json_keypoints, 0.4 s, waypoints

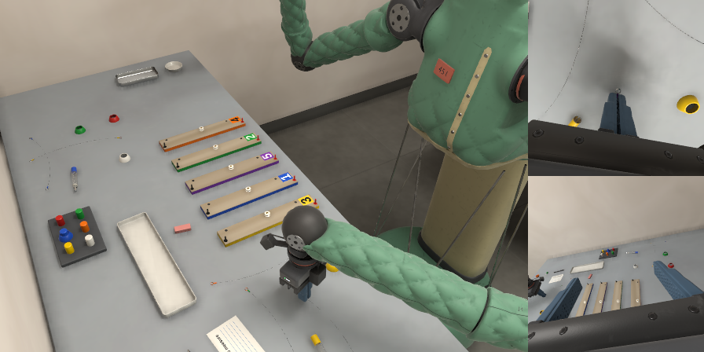R 495 -539 1250, 92 18 -35, 16 -98 -10, 110. L 744 182 853, -2 5 -100, -95 -31 0, 1. Base. Camera 1143 674 1765, -39 -64 -67, -85 52 -1
{"right": {"points": [384.1, -560.5, 1291.8, 484.3, -474.9, 1256.3, 504.7, -602.6, 1243.8]}, "left": {"points": [746.6, 175.9, 973.0, 733.9, 179.0, 853.2, 754.3, 185.6, 853.1]}, "base": [0.0, 0.0, 0.000]}

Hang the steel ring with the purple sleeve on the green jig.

{"right": {"points": [383.8, -560.3, 1291.8, 483.9, -474.7, 1256.1, 504.4, -602.5, 1243.8]}, "left": {"points": [747.6, 165.5, 1035.1, 735.3, 168.5, 915.3, 754.2, 175.0, 915.2]}, "base": [0.0, -0.1, 0.000]}
